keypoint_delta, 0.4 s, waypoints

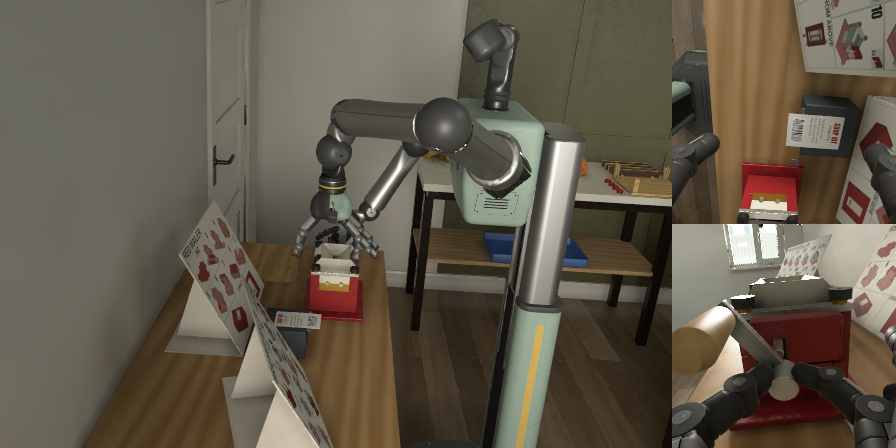R 67 811 1972, -10 -1 -100, -100 0 10, 11, tips 0 -16 143, 23 78 145, 0 13 145, -23 81 144. L 18 603 1424, 1 100 0, -100 1 3, 106, tips 0 69 145, 23 -102 129, 0 -54 146, -23 -104 128. Base. Camera 909, 2 35 94, 100 -6 0

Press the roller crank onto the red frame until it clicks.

R499497498492504501513503499t500533479i500501500m500455465r500500500 L500500500505500500496500500t500500500i500499499m500500500r500500500 B500500500
